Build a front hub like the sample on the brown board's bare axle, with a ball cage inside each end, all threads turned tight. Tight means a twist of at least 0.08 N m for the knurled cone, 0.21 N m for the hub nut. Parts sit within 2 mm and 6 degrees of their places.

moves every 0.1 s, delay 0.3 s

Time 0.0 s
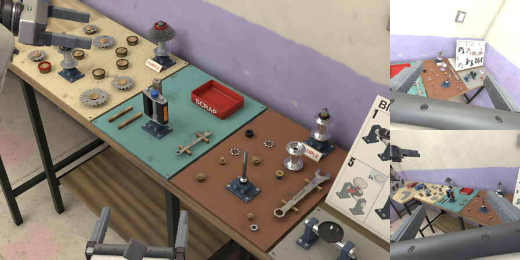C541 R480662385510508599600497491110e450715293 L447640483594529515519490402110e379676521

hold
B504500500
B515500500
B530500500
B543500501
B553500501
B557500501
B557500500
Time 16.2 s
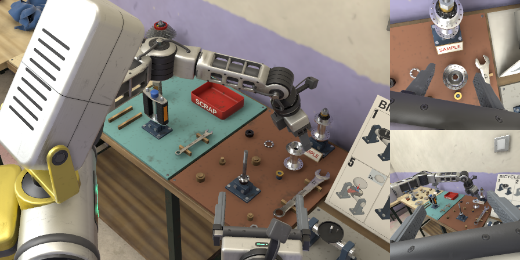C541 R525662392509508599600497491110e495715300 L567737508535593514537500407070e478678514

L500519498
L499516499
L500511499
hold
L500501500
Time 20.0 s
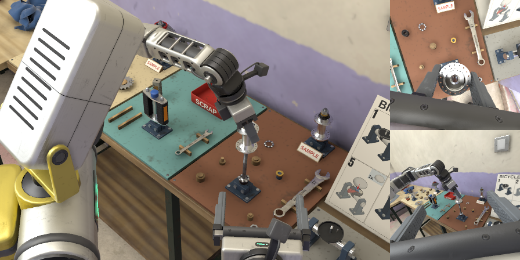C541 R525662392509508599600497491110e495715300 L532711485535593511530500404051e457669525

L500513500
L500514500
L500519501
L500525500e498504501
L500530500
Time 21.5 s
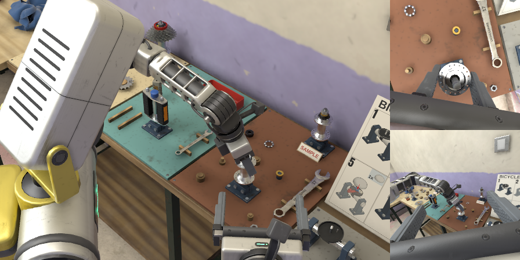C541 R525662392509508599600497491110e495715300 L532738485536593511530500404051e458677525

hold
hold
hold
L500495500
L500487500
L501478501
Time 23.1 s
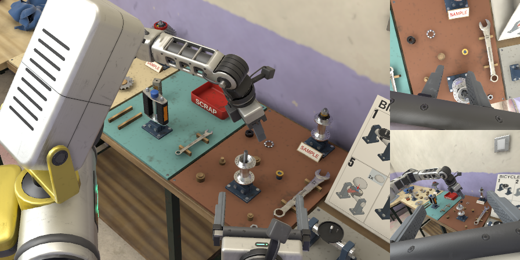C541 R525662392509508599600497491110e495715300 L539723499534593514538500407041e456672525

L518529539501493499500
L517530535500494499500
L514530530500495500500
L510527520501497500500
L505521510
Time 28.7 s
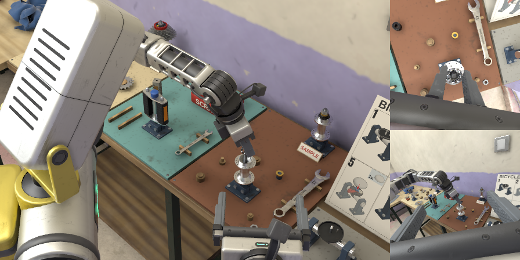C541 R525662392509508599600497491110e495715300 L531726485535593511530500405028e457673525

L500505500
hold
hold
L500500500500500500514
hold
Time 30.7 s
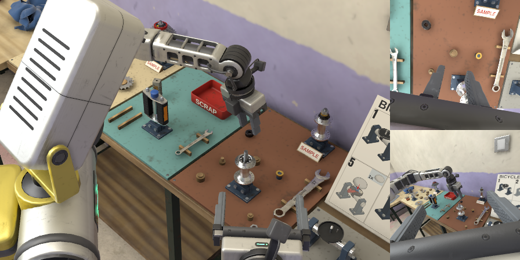C541 R525662392509508599600497491110e495715300 L535728509520598506566491426038e454674526

L506526541497477508500
L505527533498483506500
L503523520499490503500
L501518509
L501510503501499500500
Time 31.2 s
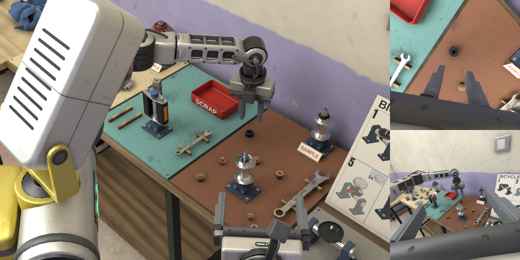C541 R525662392509508599600497491110e495715300 L538742534501600500596499471038e467678521

hold
hold
hold
hold
hold
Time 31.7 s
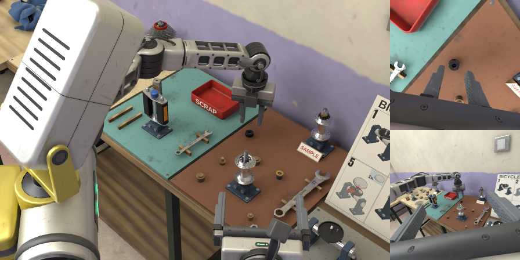C541 R525662392509508599600497491110e495715300 L538747537500600500597500474038e470680519

L500507499
L499514499
L499519500
L500520500
L500517500
L500511500
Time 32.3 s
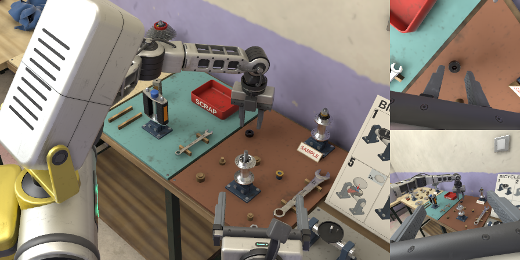C541 R525662392509508599600497491110e495715300 L538752537500600500597500474038e470682519

L500505500
hold
hold
L500500500500500500481
hold
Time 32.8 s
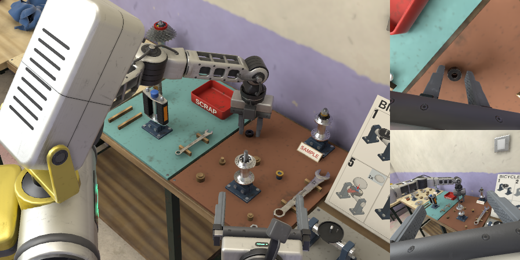C541 R525662392509508599600497491110e495715300 L538758537500600500597500474038e471685518

hold
hold
L500500500500500500495
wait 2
L500492500
L500484499
L499479496
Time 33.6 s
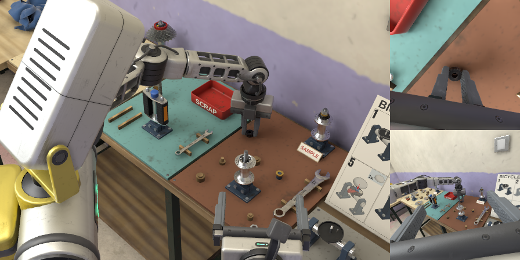C541 R525662392509508599600497491110e495715300 L538758537500600500597500474022e471685518

L498479490500499500500
L496475480500493500500
L495472469500486500500
L494470462500479500500
L493470459499474501500
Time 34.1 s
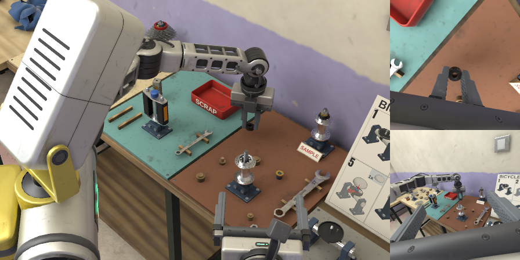C541 R525662392509508599600497491110e495715300 L538749533500600500597500476022e468681520

L492470457499471501500e496487503
L492471457499470500500e499487500
L493471457499470500500
L493472457499470501500
L493474457500474500500
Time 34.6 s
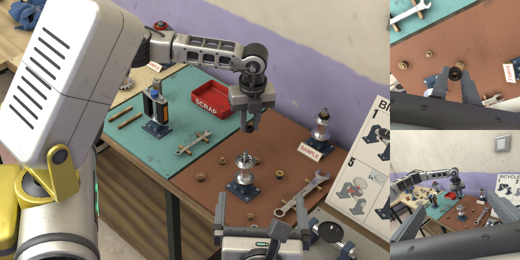C541 R525662392509508599600497491110e495714300 L534732512500600501598500521022e463675523

L494479460500479500500
L495488468499485500500
L496497477499490501500
L498505487
L499510494500499500500
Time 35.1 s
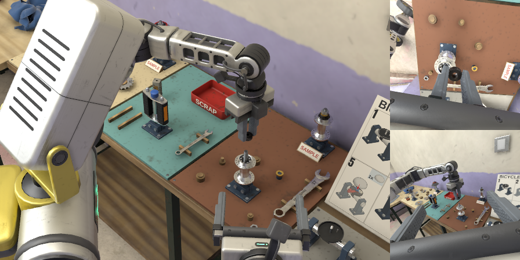C541 R525662392509508599600497491110e495715300 L531719489501600501578499563022e465670521

L500508499
hold
hold
hold
L500503500
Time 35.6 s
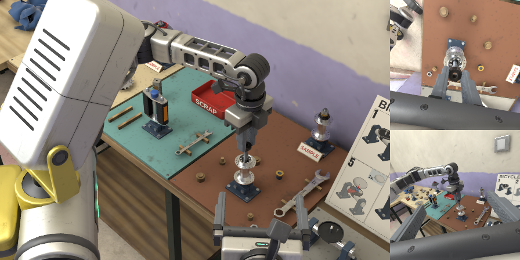C541 R525662392509508599600497491110e495715300 L530721484500600500574500568022e467670520

L500506500
L500508501
L500507501
L500504500
hold
hold
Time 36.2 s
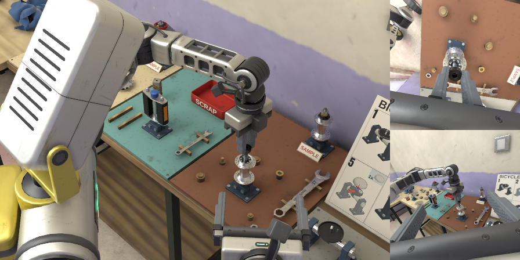C541 R525662392509508599600497491110e495715300 L530724485500600500574500568022e467671521

hold
L500504500
L500508500
L500511500
L500510500
L500508500
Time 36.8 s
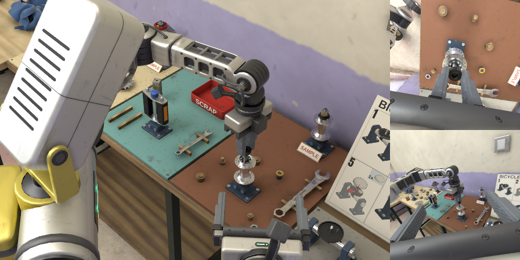C541 R525662392509508599600497491110e495715300 L530726485500600500574500567022e467672521

L500506500
hold
hold
hold
L500502500500524500500e500498500
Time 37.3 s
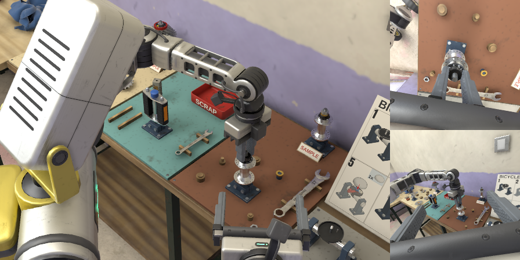C541 R525662392509508599600497491110e495715300 L530730485500600500574500567022e467673521

L500502500500549500500
L500502500500559500500
L500502500500560500500
L500502500500560500500
L500502500500560500500e499499500
L499502500500560500500
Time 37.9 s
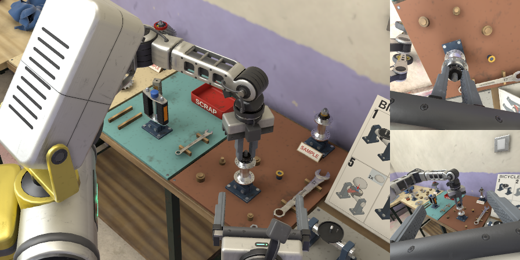C541 R525662392509508599600497491110e495714300 L530730485500600500599500516022e467673521

L499501500500560500500
L499501500500560500500
L499501500500560500500
L499501500500559500500e500498499
L499501500500559501500
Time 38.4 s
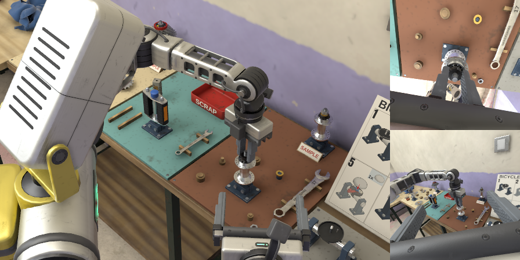C541 R525662392509508599600497491110e495714300 L530730484501600500548499412022e467674521

L499501501501560501500
L499501501500560500500
L499501501500559500500
L499501501501559500500
Re501500500 L499501501501559500500e500497500
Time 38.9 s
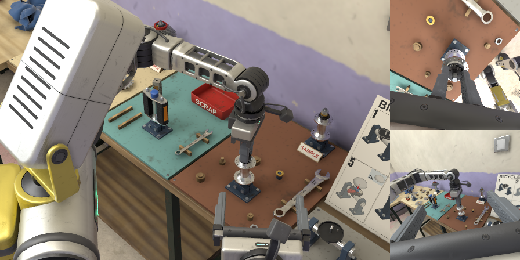C541 R525662392509508599600497491110e495714300 L530730484500600500451500413022e467673521

L499501501500559500500
L500501501500559500500
L500501501500559500500
L500501501500560500500
L500501501500560500500
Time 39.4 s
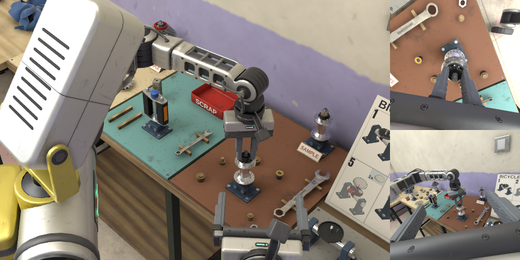C541 R525662392509508599600497491110e495714300 L530730484500600500402500517022e467673521

Re500500499 L500501501500559500500e500498500
L501501501500559500500
L501501501500559500500
L501501500500555499500
L501501500500535499500
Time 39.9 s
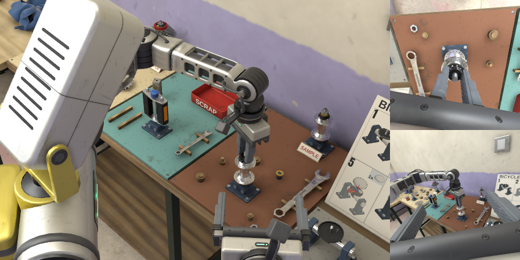C541 R525662392509508599600497491110e495714300 L530730484500600500462500593022e467674521

hold
L501501500500502500500
hold
hold
L501501500500475500510
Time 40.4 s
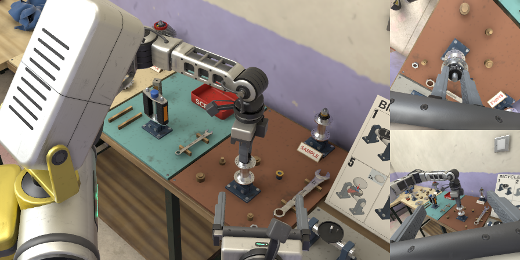C541 R525662392509508599600497491110e495714300 L530730484500600500536500593022e467674521

L501501500500450500506e500496499
L501501500500440500500
L500499499500440500500
L500500500500441500500
L500500500500441500500
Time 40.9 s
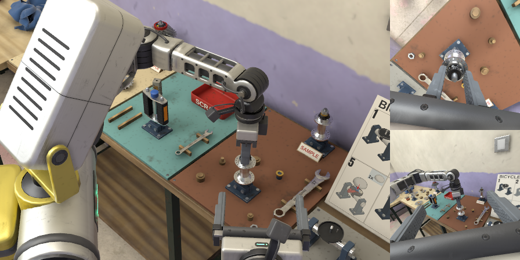C541 R525662392509508599600497491110e495714300 L530731485500600500501500600028e467674521

L500500500500440500500
L500499500500440500500e499497500
L500500500500441500500
L500500500500441500500
L500500500500440500500
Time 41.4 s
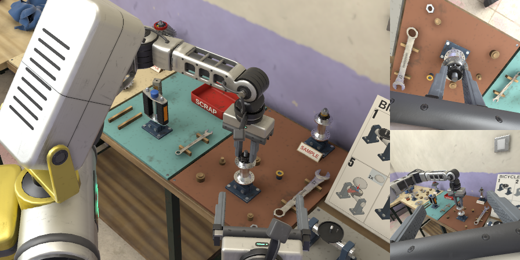C541 R525662392509508599600497491110e495714300 L530730484500600500410500544028e468674521

L500499500500440500500
L500500500500441500500
L500500500500441500500e499497500
L500500500500441500500
L500500500500441500500
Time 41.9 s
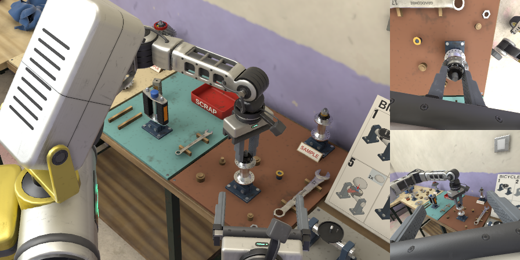C541 R525662392509508599600497491110e495714300 L530730484500600499422500438028e467674521

L500501500500441500500
L500500500500440500500
L500499500500440500500e501497499
L500500500500441500500
L500500499500441500500
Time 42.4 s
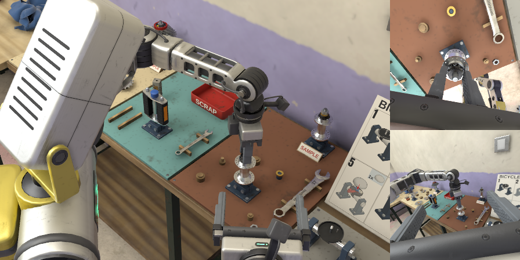C541 R525662392509508599600497491110e495714300 L530730484501600500532499405028e467674521

L500500500500441501500
L500500500500441501500
L500500500500440500500e501498499
L500500500500440500500
L500499500500449500492
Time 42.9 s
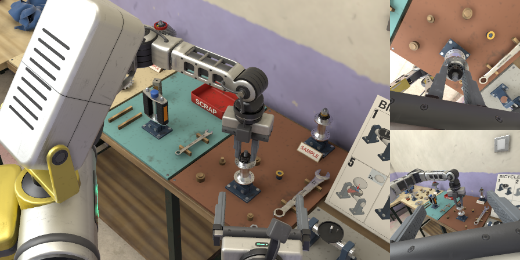C541 R525662392509508599600497491110e495714300 L530730484500600500597500477028e467673521

L500500500500491500500
L500500500500535500500
L500500500500555500500
L500500500500559500496e498498501
L500500500500560500500
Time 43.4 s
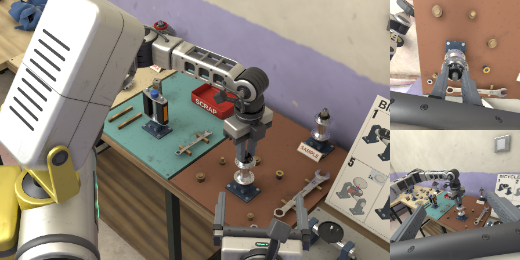C541 R525662392509508599600497491110e495714300 L530730484500600500588500547023e467673521

L500500500500560500500
L500500500500559500500
L500500500500559500500
L500500500500559500500e499497500
L500500500500559500500
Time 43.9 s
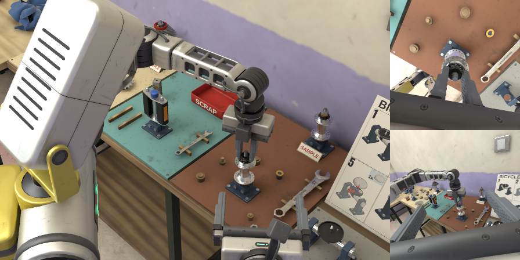C541 R525662392509508599600497491110e495714300 L530730484500600500587500451023e468673521

L500500500500560500500
L500500500500560500500
L500500500500559500500
L500500500500559500500
L500500500500559500500e501498499
